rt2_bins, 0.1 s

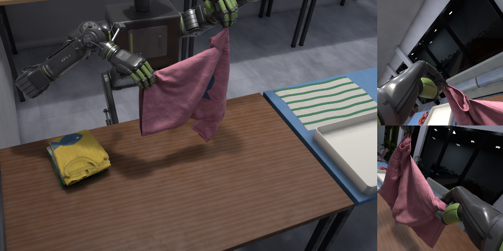R 440 -99 367, 25 48 -84, 78 41 47, 1, tips 17 42 122, 21 58 125, 4 57 124, -13 54 121, -27 56 109. L 443 157 542, 65 21 -73, -70 -21 -68, 0, tips 15 -43 122, 21 -57 125, 4 -55 124, -12 -52 121, -28 -54 110. Base. Camera 1448 -394 1138, -67 30 -68, 36 93 6

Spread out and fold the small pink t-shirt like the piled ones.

0 123 127 130 127 133 123 254 128 128 128 128 128 128 128 128 128 128 128 128 128 128 128 123 129 128 128 130 125 255 128 128 128 128 128 128 128 128 128 128 128 128 128 128 128 128 128 128
